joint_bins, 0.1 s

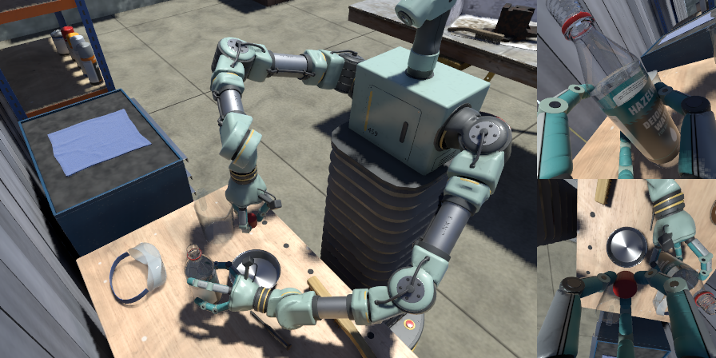R joints 111 16 -110 88 -97 92 -125, 521 -50 265, -1 0 -100, 96 -27 -1, 28, tips 0 -24 146, 19 9 145, -19 9 145. L joints 56 19 -84 62 -136 -25 -60, 675 -51 133, 58 -82 0, -82 -58 0, 92, tips 0 51 149, 46 -32 147, -47 -29 147. Torso joints 494. Camera 813 483 966, -41 -61 -68, -81 58 -3

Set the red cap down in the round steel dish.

128 128 128 128 128 128 128 23 128 128 128 128 128 128 128 128 128 129 128 125 123 128 122 134 139 128 128 128 128 128 128 128 128 128 128
